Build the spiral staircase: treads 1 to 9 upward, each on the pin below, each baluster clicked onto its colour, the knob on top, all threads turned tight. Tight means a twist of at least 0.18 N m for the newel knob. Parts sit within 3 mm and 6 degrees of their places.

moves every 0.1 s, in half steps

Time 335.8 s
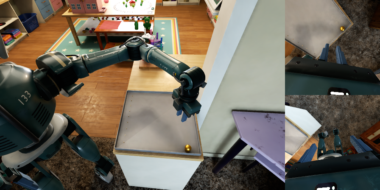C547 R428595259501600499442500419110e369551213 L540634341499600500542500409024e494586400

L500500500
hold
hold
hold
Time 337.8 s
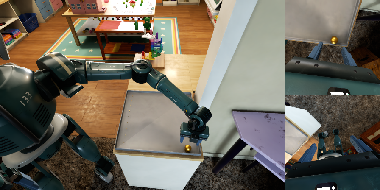C547 R428595259501600499442500419110e369552213 L553674331500600500598500481063e499602380

L508524494500484500500
L505514496500490500500
L503506498
hold
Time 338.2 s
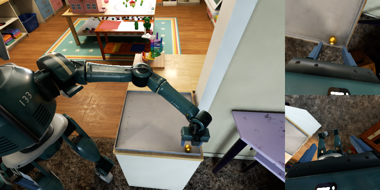C547 R428595259501600499442500419110e369552213 L554677330500600500599500490063e499604377

hold
hold
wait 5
L501512504500500500497
L500528507500500500491
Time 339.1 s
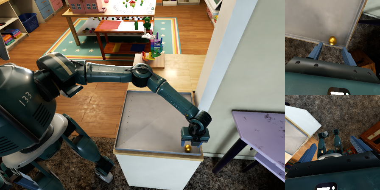C547 R428595259501600499442500419110e369552213 L555679331500600500599500490058e499605377

L500544507
L502552506500500500497
L501550504
L501542502
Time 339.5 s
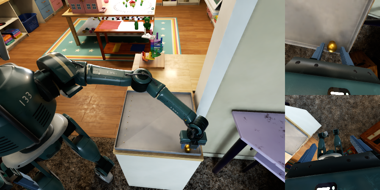C547 R428595259501600499442500419110e369552213 L555688332500600500599500490051e498610375

L500528500
L500518500
hold
hold
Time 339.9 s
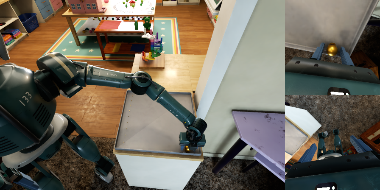C547 R428595259501600499442500419110e369552213 L555693332500600500599500490051e497612373

L500500500500500500460
L500500500500500500460
L500500500500500500460
L499500498500500500461
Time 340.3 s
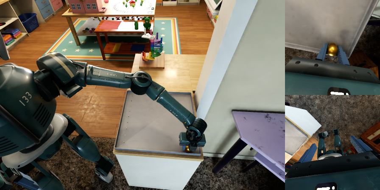C547 R428595259501600499442500419110e369552213 L555693332500600500599500490033e497612373

hold
hold
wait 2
L500486500
L500472500
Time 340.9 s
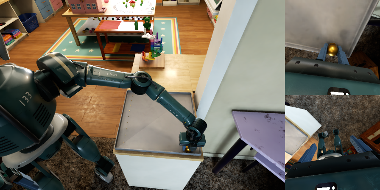C547 R428595259501600499442500419110e369552213 L555692332500600500599500490031e497611373

L501452502
L501440502
L500438500
L500448500
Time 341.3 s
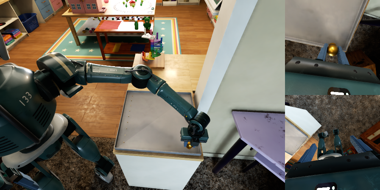C547 R428595259501600499442500419110e369552213 L555680332500600500599500490031e498606378

L500464500
L500478500e502482503
L499490498
L500496500
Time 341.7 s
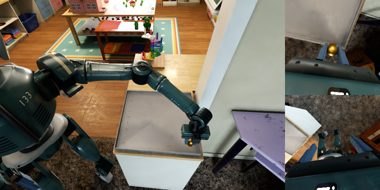C547 R428595259501600499442500419110e369552213 L555675332500600500599500490031e499602379

hold
hold
L497496522
L489490548
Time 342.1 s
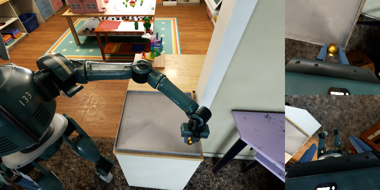C547 R428595259501600499442500419110e369552213 L554674335500600500599500490031e499602381

L483482578
L478478598
L477478609
L475478611
